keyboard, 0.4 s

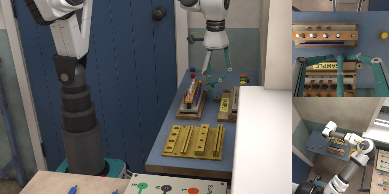R 204 518 1202, 0 100 0, 70 0 72, 37, tips 0 -27 199, 23 14 199, 18 -11 179. Base. Camera 569, -3 41 91, 100 7 0

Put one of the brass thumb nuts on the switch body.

> d10 f18 s3 x1
